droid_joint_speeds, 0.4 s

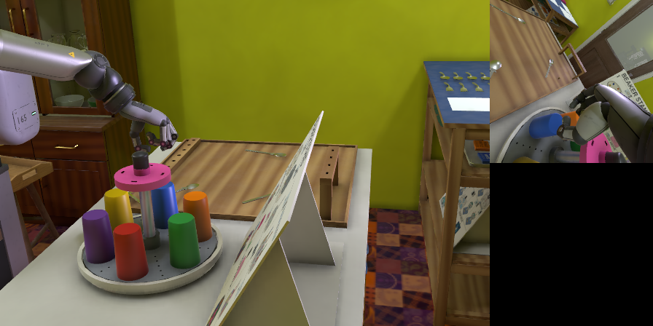R joints 141 48 42 125 -103 -45 62, 475 -98 968, 3 -1 -100, 96 29 2, 9, tips 14 23 90, 15 54 91, 5 36 62, -8 34 55. Torso joints 723. Base. Camera 897 -1037 1336, -23 90 -37, 97 23 -4

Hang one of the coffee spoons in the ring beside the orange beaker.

[-0.20, -0.05, 0.02, -0.10, 0.29, 0.41, -0.85, 0.87, 0.000, 0.000, 0.000, 0.000, 0.000, 0.000, 0.000, 0.000, 0.000, 0.000, 0.000, 0.000, 0.000, 0.000, 0.000, 0.000]
